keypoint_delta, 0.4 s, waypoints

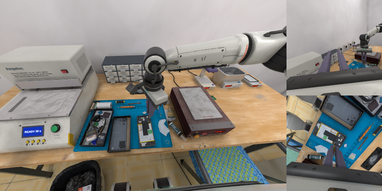R 33 385 261, 0 100 0, -45 0 89, 9. L -370 125 195, 62 -1 79, 79 0 -62, 24. Base. Head -5 46. Camera 480, 0 72 70, 100 0 0

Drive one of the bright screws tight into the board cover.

R500500501507501522493501476 L500500500
